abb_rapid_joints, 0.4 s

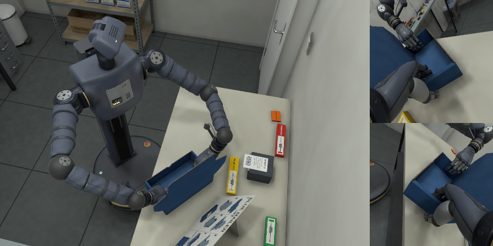R joints 97 32 -125 79 -33 46 99, 548 -111 36, 0 1 -100, -11 99 1, 34, tips 15 22 124, 21 71 126, 4 72 126, -13 72 122, -27 74 109. L joints 51 35 -46 82 88 -83 -59, 549 157 49, 0 -1 -100, 2 100 -1, 35, tips 15 -22 124, 21 -72 125, 4 -71 126, -12 -72 122, -27 -74 109. Torso joints 692. Base. Camera 1076 -374 1437, -46 37 -81, 61 79 1
T_ROB_R: MoveAbsJ [97.1,31.6,-125.0,78.9,-32.8,45.9,98.5], vmax, fine, tool0;
T_ROB_R: g_MoveTo 34.2;
T_ROB_R: Set_thumb [15.1,22.5,124.2];
T_ROB_R: Set_index [21.1,71.5,125.9];
T_ROB_R: Set_middle [3.5,71.8,125.9];
T_ROB_R: Set_ring [-13.0,71.6,121.9];
T_ROB_R: Set_little [-27.5,73.5,109.4];
T_ROB_L: MoveAbsJ [51.1,35.3,-45.7,82.1,88.1,-82.8,-58.7], vmax, fine, tool0;
T_ROB_L: g_MoveTo 34.5;
T_ROB_L: Set_thumb [15.3,-21.8,124.5];
T_ROB_L: Set_index [21.1,-71.6,125.1];
T_ROB_L: Set_middle [3.7,-71.1,125.6];
T_ROB_L: Set_ring [-12.3,-71.9,121.7];
T_ROB_L: Set_little [-27.3,-73.9,109.4];
Set_torso [692.4];
Set_base [0.0,0.0,0.0];

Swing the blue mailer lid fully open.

T_ROB_R: MoveAbsJ [103.4,32.9,-125.1,82.6,-32.6,48.1,103.0], vmax, fine, tool0;
T_ROB_R: g_MoveTo 34.0;
T_ROB_R: Set_thumb [15.3,22.7,124.2];
T_ROB_R: Set_index [20.7,70.9,125.9];
T_ROB_R: Set_middle [3.6,71.2,125.8];
T_ROB_R: Set_ring [-13.0,71.7,122.0];
T_ROB_R: Set_little [-27.5,73.7,109.4];
T_ROB_L: MoveAbsJ [55.0,36.3,-44.0,85.9,89.5,-86.4,-52.8], vmax, fine, tool0;
T_ROB_L: g_MoveTo 27.5;
T_ROB_L: Set_thumb [15.3,-25.8,124.5];
T_ROB_L: Set_index [21.1,-68.2,126.0];
T_ROB_L: Set_middle [3.7,-67.1,125.6];
T_ROB_L: Set_ring [-12.3,-67.9,121.7];
T_ROB_L: Set_little [-27.3,-69.9,109.4];
